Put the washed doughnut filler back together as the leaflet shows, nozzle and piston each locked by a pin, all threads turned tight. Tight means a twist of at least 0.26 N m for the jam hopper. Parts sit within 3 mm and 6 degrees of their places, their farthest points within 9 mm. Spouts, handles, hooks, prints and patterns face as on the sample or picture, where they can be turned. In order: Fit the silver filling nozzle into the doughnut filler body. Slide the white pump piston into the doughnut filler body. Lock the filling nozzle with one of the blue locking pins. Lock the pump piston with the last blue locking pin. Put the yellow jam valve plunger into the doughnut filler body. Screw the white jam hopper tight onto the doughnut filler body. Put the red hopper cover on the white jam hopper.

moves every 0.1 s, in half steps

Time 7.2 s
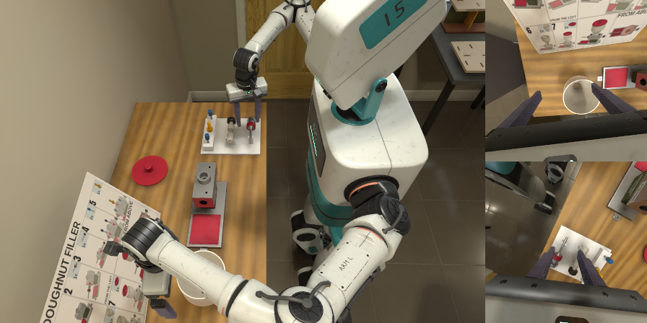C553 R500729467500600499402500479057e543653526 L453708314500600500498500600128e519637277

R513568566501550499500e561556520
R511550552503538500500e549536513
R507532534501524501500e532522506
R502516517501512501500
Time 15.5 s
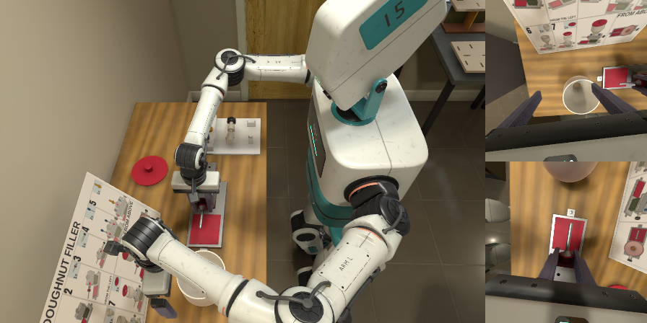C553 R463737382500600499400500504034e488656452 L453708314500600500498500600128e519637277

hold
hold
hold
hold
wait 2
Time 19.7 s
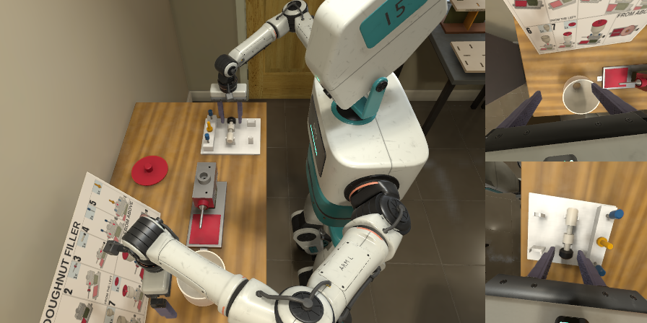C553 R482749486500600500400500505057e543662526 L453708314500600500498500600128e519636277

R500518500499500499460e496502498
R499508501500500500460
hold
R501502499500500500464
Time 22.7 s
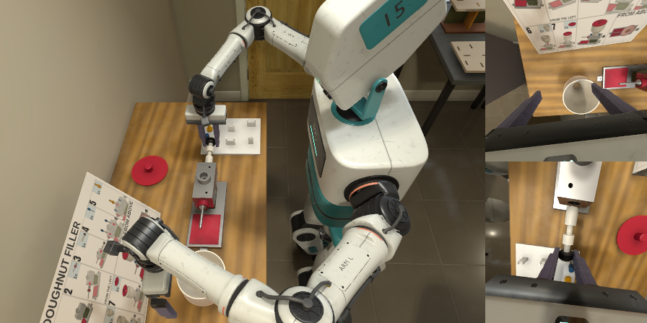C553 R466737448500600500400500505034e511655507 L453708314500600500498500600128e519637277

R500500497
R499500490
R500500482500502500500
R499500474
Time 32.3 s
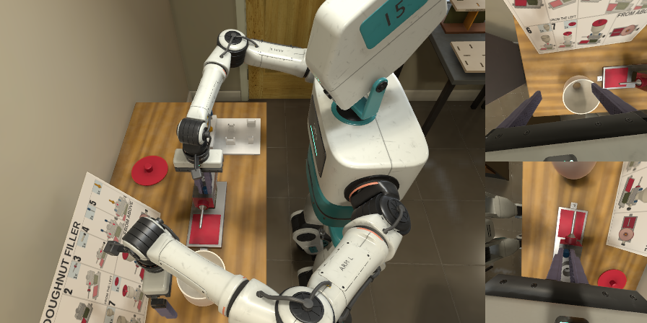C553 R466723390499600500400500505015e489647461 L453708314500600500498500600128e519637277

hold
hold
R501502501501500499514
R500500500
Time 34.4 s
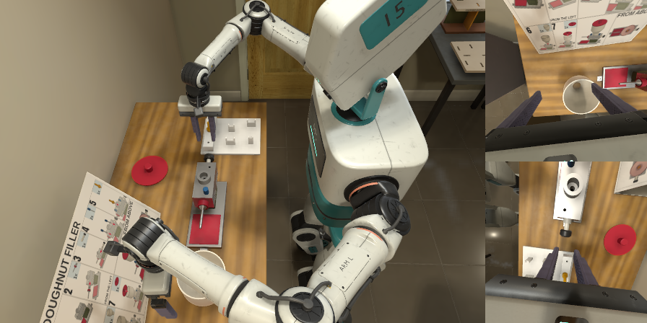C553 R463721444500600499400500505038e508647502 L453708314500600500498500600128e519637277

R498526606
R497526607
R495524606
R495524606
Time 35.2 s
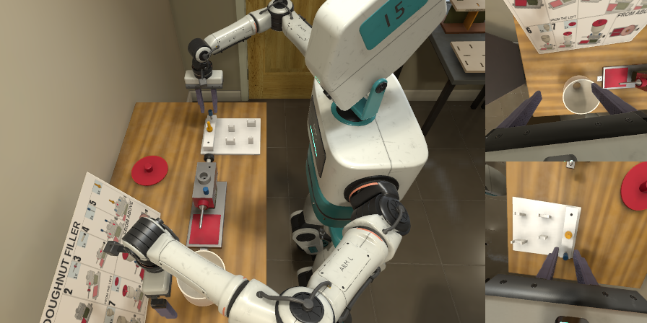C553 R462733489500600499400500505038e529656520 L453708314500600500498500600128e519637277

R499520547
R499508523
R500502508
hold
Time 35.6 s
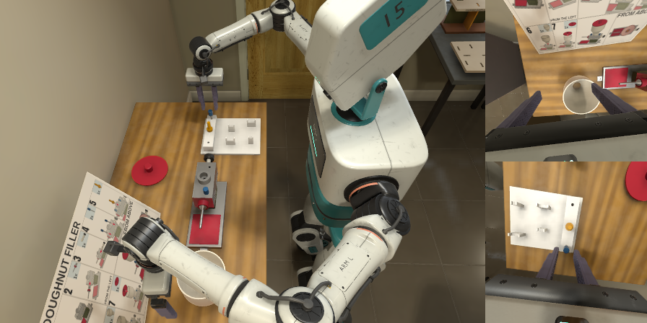C553 R462735493500600499400500505038e531657521 L453708314500600500498500600128e519637277

hold
R499514499
R497526497501500499500
R499530499
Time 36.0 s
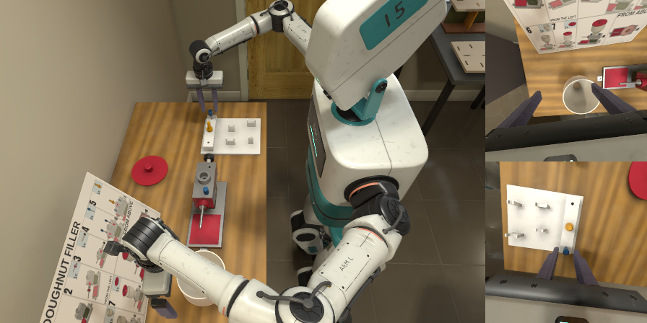C553 R462739493500600500400500505038e530658521 L453708314500600500498500600128e519637277

R500526497500500500462
R501518499
R500508500
hold
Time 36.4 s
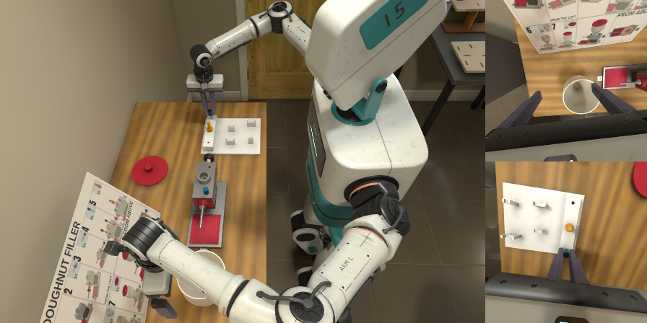C553 R462742493500600500400500505015e530659521 L453708314500600500498500600128e519637277

R500502500
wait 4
R500482500
R500458500501500501500
R500436500
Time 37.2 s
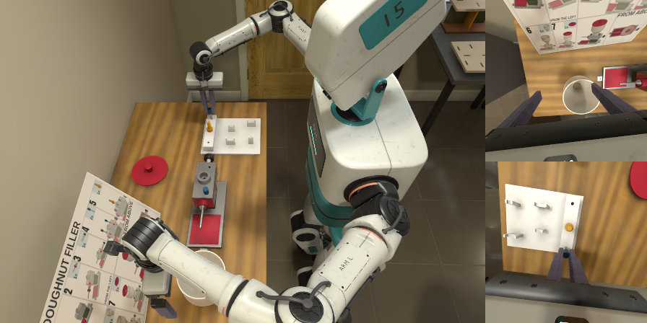C553 R462738493500600500400500505015e531658521 L453708314500600500498500600128e519637277

R500426497
R501428489
R501436477e492478494
R503454449e481476488
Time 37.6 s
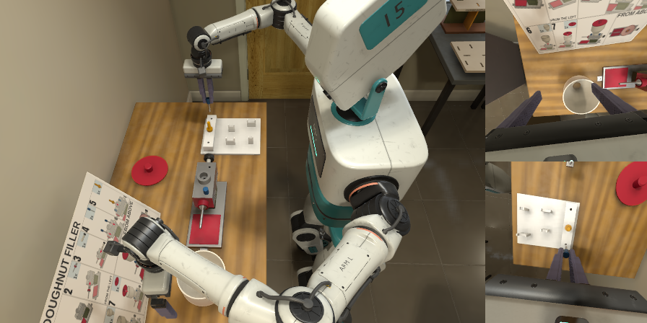C553 R462722490499600500400499505015e531654521 L453708314500600500498500600128e519637277

R504470424e470480481
R507480408e463482477
R506480401e459480472
R506480398e458478468
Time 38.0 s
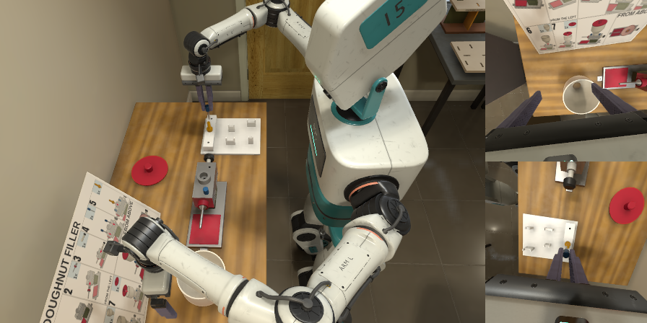C553 R463717474500600501400500505015e523650516 L453708314500600500498500600128e519637277

R507480397
R506480398
R506480398
R507482400
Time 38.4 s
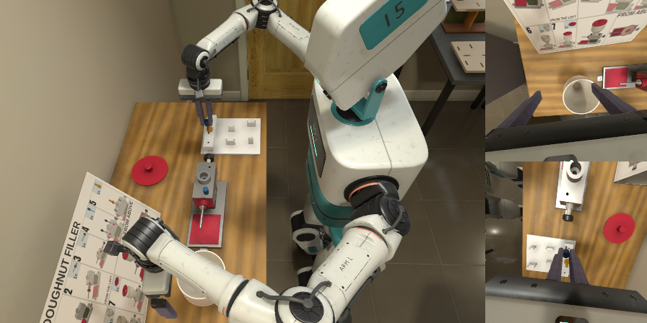C553 R464713452500600501400500505015e513645506 L453708314500600500498500600128e519637277

R507484400
R507486405e457478439
R505490412e464478441
R504496424
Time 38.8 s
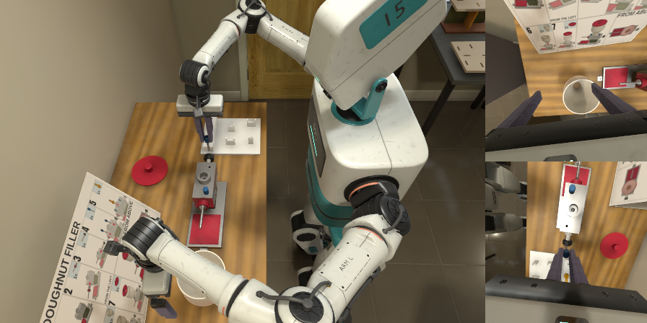C553 R466709428500600501400500505015e503641493 L453708314500600500498500600128e519637277

R504500435
R503500449
R502502460
R501502477
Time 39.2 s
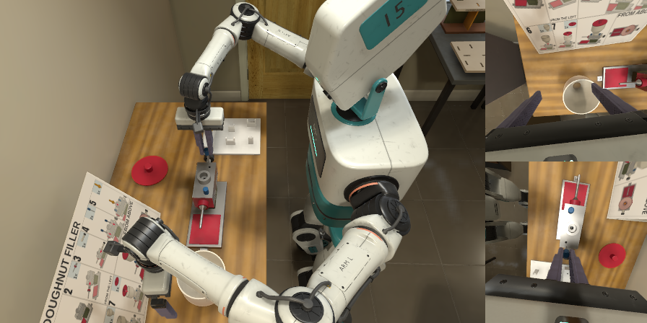C553 R467709416500600501400500505015e498640484 L453708314500600500498500600128e519637277

hold
hold
hold
R500508497
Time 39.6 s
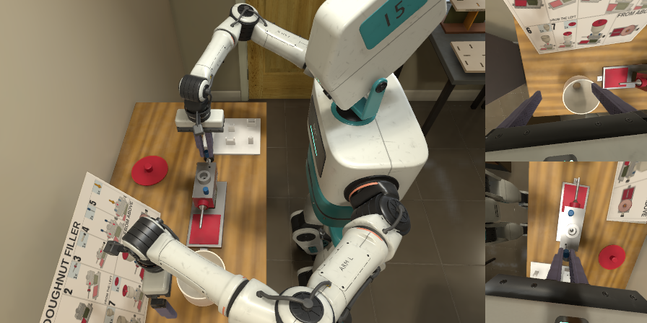C553 R467709416500600500400500505015e498640484 L453708314500600500498500600128e519637277

R500514494499500499500
R499518496
R499518499
R500520500
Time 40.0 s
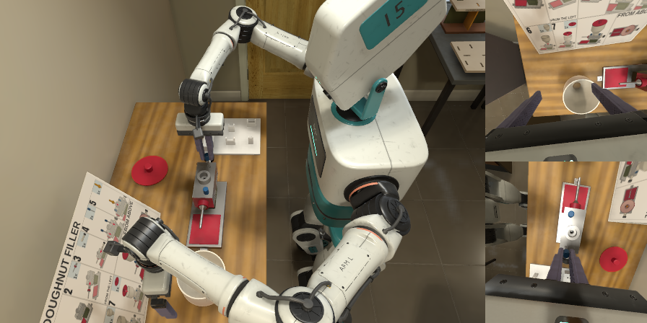C553 R467712415500600500400500505015e497642483 L453708314500600500498500600128e519637277

R500526500
R500532500
R500534500
R500532500
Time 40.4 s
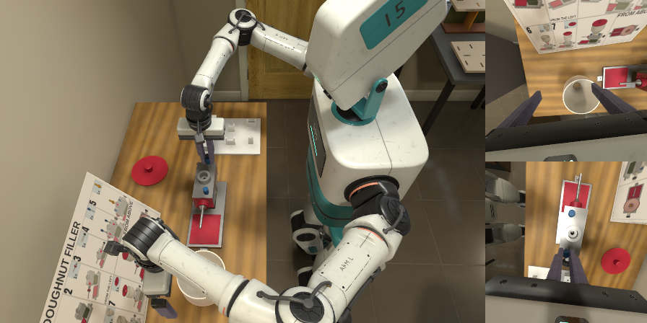C553 R467718415500600500400500505015e496644483 L453708314500600500498500600128e519637277

R499532501
R499530501
R500526500
R500518500
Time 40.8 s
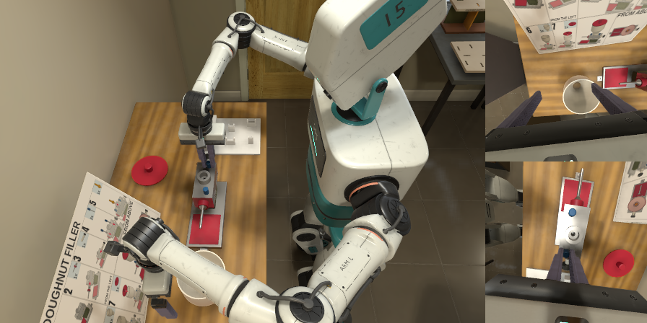C553 R467722415500600500400500505015e496646483 L453708314500600500498500600128e519637277

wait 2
R499506501
R499506501500500500514
R499504501
R499500501
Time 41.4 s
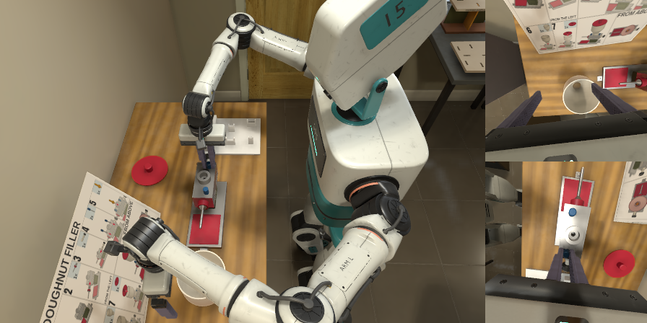C553 R467724415500600500400500505015e496647483 L453708314500600500498500600128e519637277

hold
hold
hold
hold
hold
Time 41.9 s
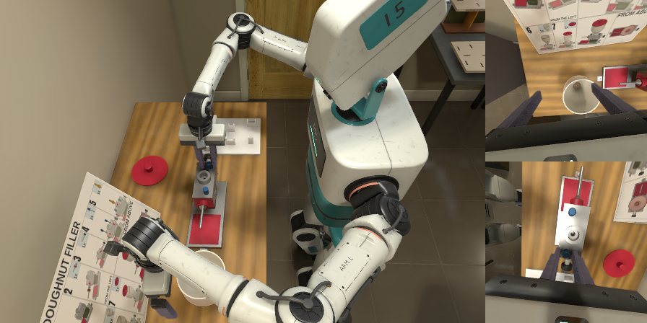C553 R467724415500600500400500505029e496647483 L453708314500600500498500600128e519637277

R501478501
R501458504500500500505e508474503
R499460517
R495476537
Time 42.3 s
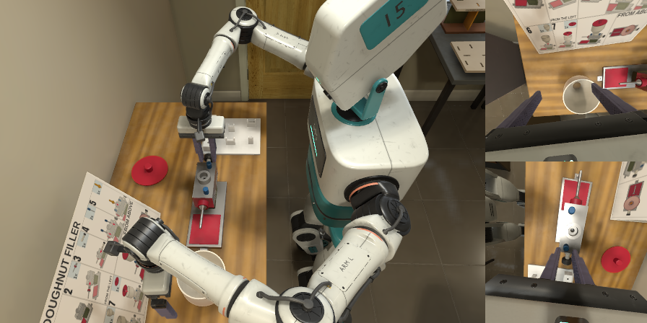C553 R467717417500600500400500505033e497643485 L453708314500600500498500600128e519637277

R495500563
R494520586
R492530596
R492532599
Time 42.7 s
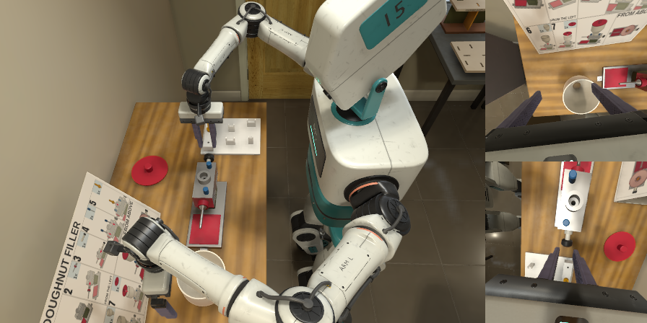C553 R465720433500600499400500505034e504646497 L453708314500600500498500600128e519637277

R491532601
R491532601e547514552
R491532601e548512548
R492530599
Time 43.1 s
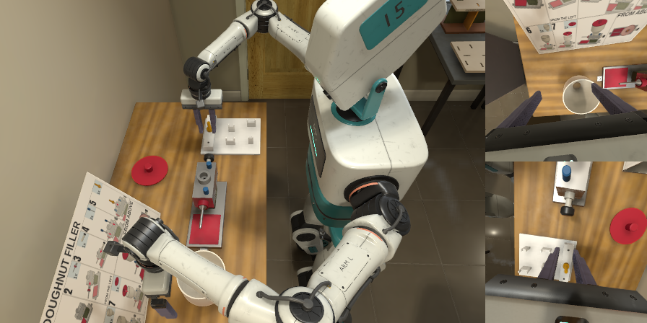C553 R463728458500600499400500505034e515651510 L453708314500600500498500600128e519637277

R493534597
R492534590
R493528570
R495518545
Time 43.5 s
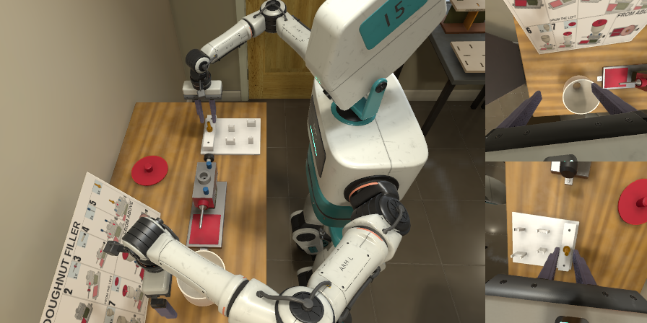C553 R462734476500600499400500505034e523655517 L453708314500600500498500600128e519637277

R497508521
hold
R500500500
hold
R500502500
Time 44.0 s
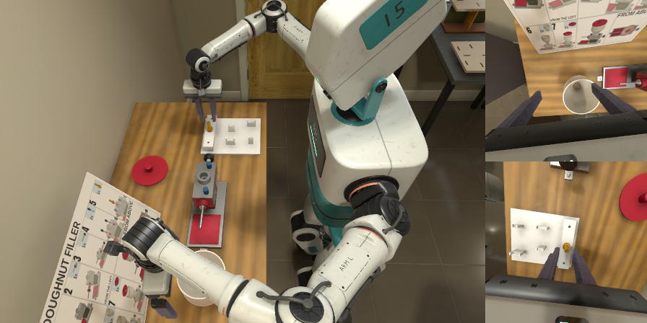C553 R461735477500600500400500505034e524656517 L453708314500600500498500600128e519637277

R499514499
R497528497
R497534500
R499530501501500501466
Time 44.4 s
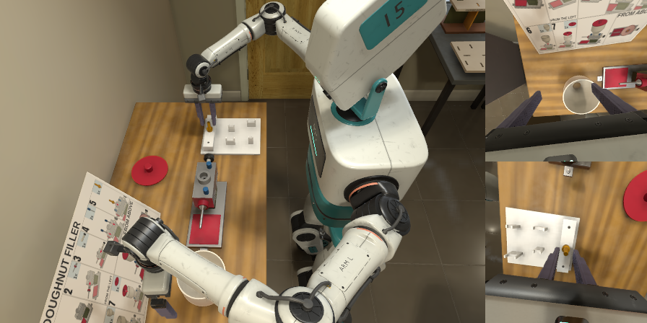C553 R461741477500600500400500505034e523657517 L453708314500600500498500600128e519637277

R500518500
R501508499
R500504500
hold
hold
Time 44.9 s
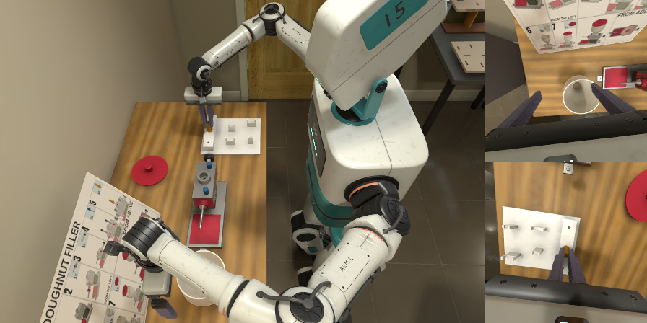C553 R461742477499600501400499505011e523658517 L453708314500600500498500600128e519637277

hold
hold
R500480500
R500454500499500499500
R500432500
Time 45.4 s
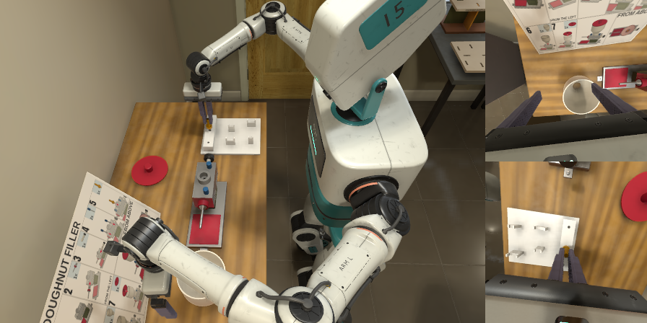C553 R461736477500600500400500505011e523657517 L453708314500600500498500600128e519637277

R500420497e506470500
R499424484
R502434466
R502450439
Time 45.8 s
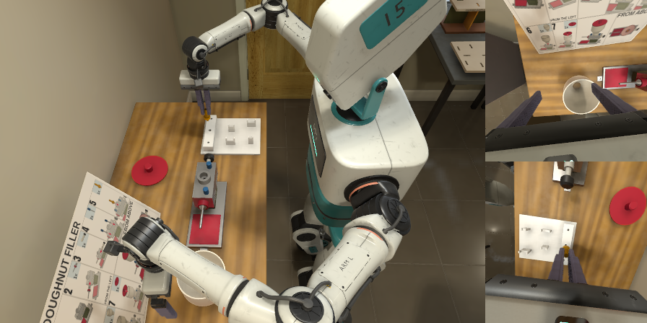C553 R461720472500600500400500505011e523651516 L453708314500600500498500600128e519637277

R501462414
R503468398
R502468394e450472450
R503468395e454466445
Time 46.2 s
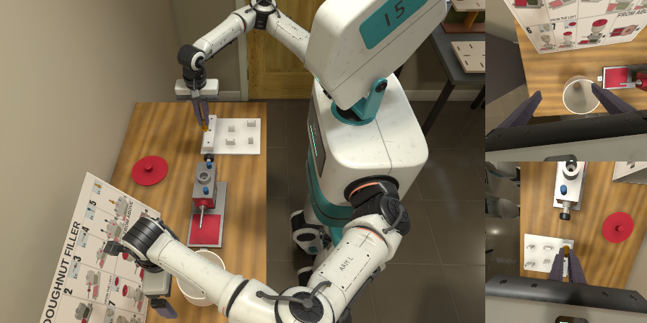C553 R462713450500600501400500505011e513646507 L453708314500600500498500600128e519637277

R502466397
R502468397
R503470395
R505476394
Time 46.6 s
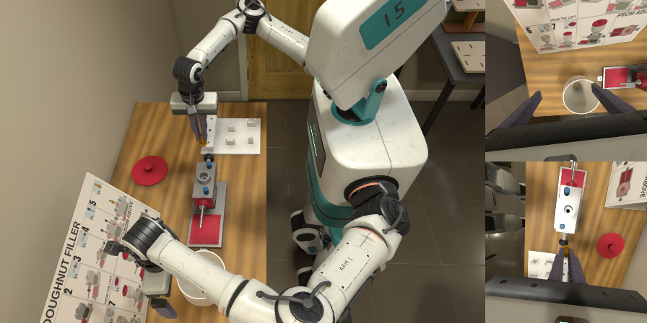C553 R462706427500600500400500505011e503640493 L453708314500600500498500600128e519637277

R502482394
R501492400e468484422
R502500409
R502510434
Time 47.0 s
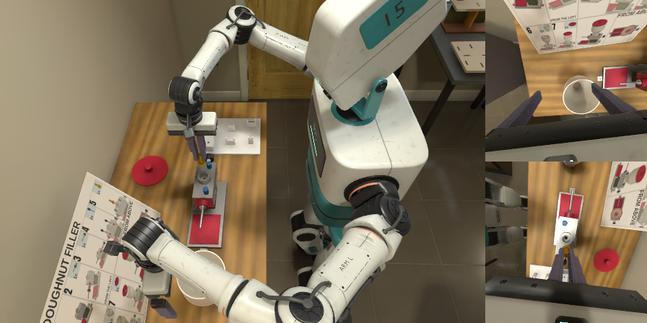C553 R463704408500600501400500505011e496637475 L453708314500600500498500600128e519637277

R501520459
R500514482
hold
hold
hold
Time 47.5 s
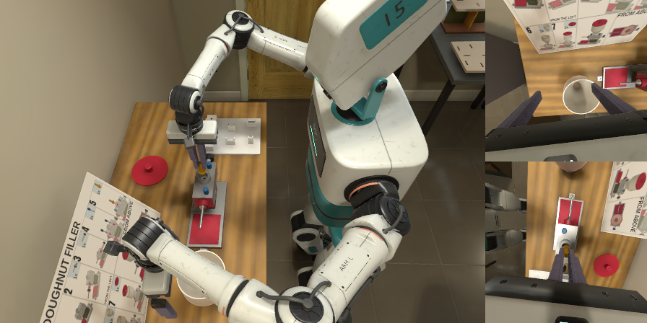C553 R463707402500600500400500505011e494638471 L453708314500600500498500600128e519637277

R500510503
R503518503
R501520501
R500516500
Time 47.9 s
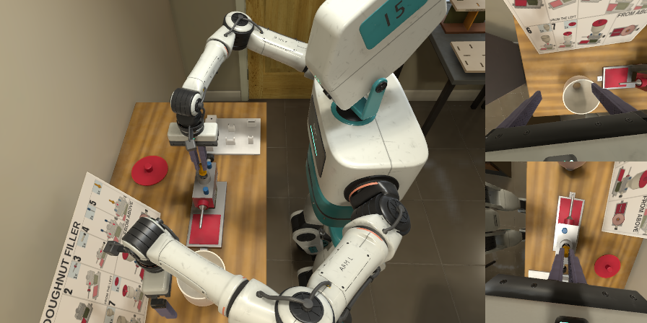C553 R463709403500600500400500505011e494639472 L453708314500600500498500600128e519637277

R500518500
R500522500
R500524500500502500500
R500524500
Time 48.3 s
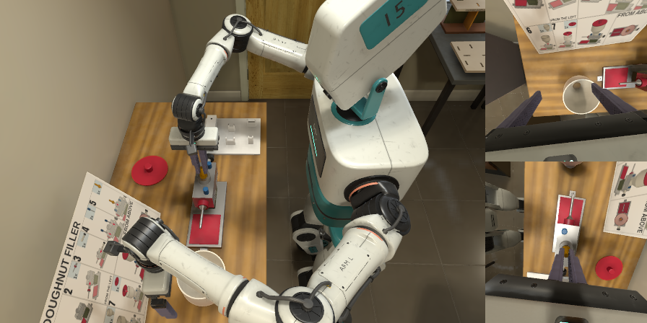C553 R463714403500600500400500506011e493641472 L453708314500600500498500600128e519637277

R500524500
R500522500
hold
R500504500
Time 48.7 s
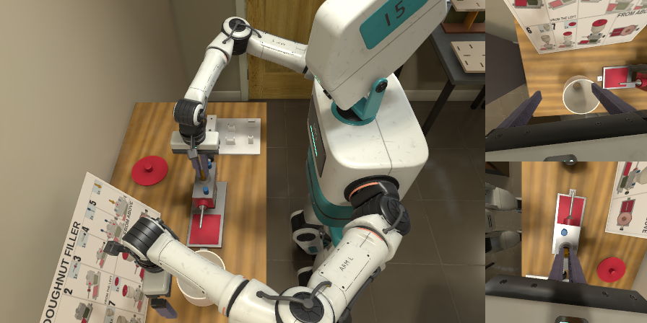C553 R463718403500600500400500506011e492643472 L453708314500600500498500600128e519637277

hold
hold
R500502500500500500514
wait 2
R500500500
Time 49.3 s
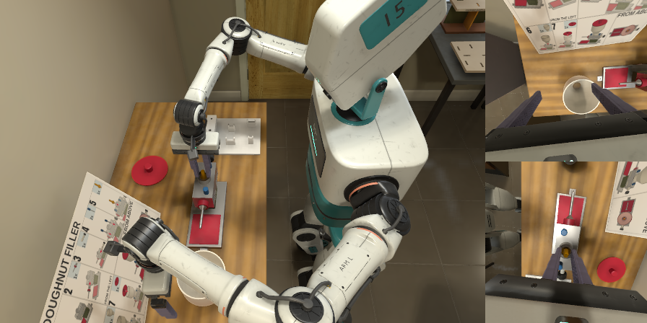C553 R463719403500600500400500506025e492643472 L453708314500600500498500600128e519637277

hold
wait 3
R500474500500506500500 L503502503500476500460
R497452503500514500533 L508504506500450500460
R484448509500522500500 L512504511500424500460
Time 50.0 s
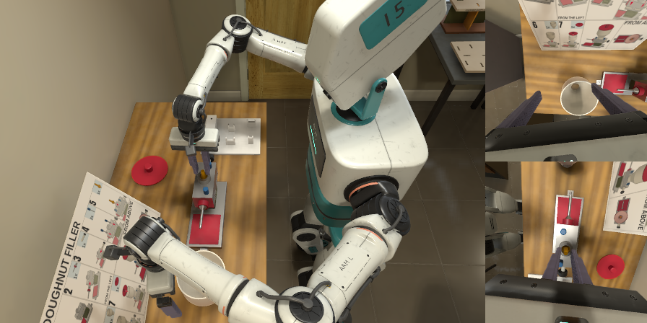C553 R463713403500600500401500511025e493641472 L454708315500600500479500598128e519637277

R469456519500528500500 L513504512500406500500e505486503
R444474534500534500500e504488499 L512506513500398500460e505482503
R421492547500540500500e500498497 L513506512500394500475e504486502
R408508553500546503500 L515506514500394500500e507486502
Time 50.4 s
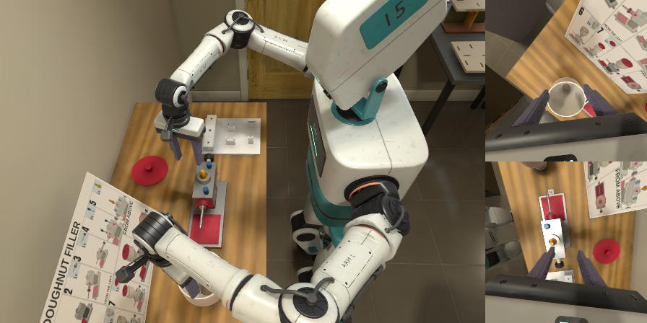C553 R454707408500600500405500532058e494638472 L456709317500600500424500566088e520634277

R406520554500550506500 L515506514501394499500e504496499
R408534553498556513500 L515506514501394501500e503504495
R411548547495560521500 L513506512500394500500
R418560544492562524500 L513506512500394500500
